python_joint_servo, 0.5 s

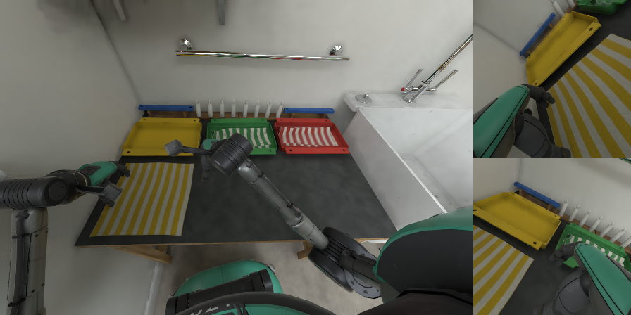R joints 22 12 -36 127 -1 -92 53, 451 -9 92, 5 29 -96, 99 -13 1, 80, tips 15 -1 124, 24 94 126, 6 94 125, -10 40 66, -21 39 59. L joints 3 15 3 130 14 -84 -7, 455 254 53, 5 13 -99, -98 21 -3, 80, tips 15 1 124, 24 -94 126, 6 -94 125, -10 -40 66, -22 -39 59. Torso joints 200. Base. Head -14 42. Camera 156 -20 500, 59 -18 -79, -24 -97 4
right.servo_j([0.382, 0.210, -0.636, 2.214, -0.014, -1.601, 0.932])
right.gripper.move(0.080)
right.move_thumb(0.015, -0.001, 0.124)
right.move_index(0.024, 0.094, 0.126)
right.move_middle(0.006, 0.094, 0.125)
right.move_ring(-0.010, 0.040, 0.066)
right.move_little(-0.021, 0.039, 0.059)
left.servo_j([0.058, 0.268, 0.060, 2.274, 0.252, -1.459, -0.120])
left.gripper.move(0.080)
left.move_thumb(0.015, 0.001, 0.124)
left.move_index(0.024, -0.094, 0.126)
left.move_middle(0.006, -0.094, 0.125)
left.move_ring(-0.010, -0.040, 0.066)
left.move_little(-0.022, -0.039, 0.059)
torso.move(0.200)
base.move(0.000, 0.000, 0.000)
head.move(-0.245, 0.733)

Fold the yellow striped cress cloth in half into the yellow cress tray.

right.servo_j([0.486, 0.189, -0.906, 2.101, -0.121, -1.589, 1.229])
right.move_index(0.024, 0.095, 0.125)
right.move_middle(0.006, 0.095, 0.125)
left.servo_j([0.056, 0.268, 0.061, 2.271, 0.253, -1.455, -0.122])
left.move_index(0.024, -0.094, 0.125)
left.move_little(-0.021, -0.040, 0.059)
